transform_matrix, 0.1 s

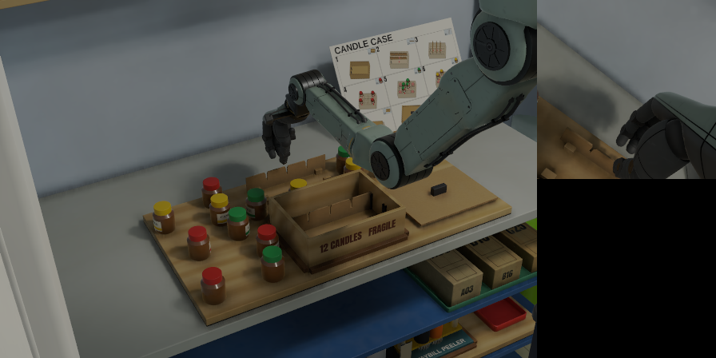R 777 -159 929, -1 0 -100, 96 -28 -1, 17, tips 19 38 149, 31 74 150, 8 74 150, -13 48 80. Base. Camera -394 895 1860, 64 -55 -54, -68 -74 -5
matrix: 0.279 0.960 -0.006 0.777 0.960 -0.279 -0.001 -0.159 -0.003 -0.005 -1.000 0.929; gripper: 0.017; thumb: 0.019 0.038 0.149; index: 0.031 0.074 0.150; middle: 0.008 0.074 0.150; ring: -0.013 0.048 0.080
base: 0.000 0.000 0.000

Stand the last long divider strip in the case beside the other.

matrix: 0.280 0.960 0.005 0.777 0.960 -0.280 -0.004 -0.158 -0.002 0.006 -1.000 0.924
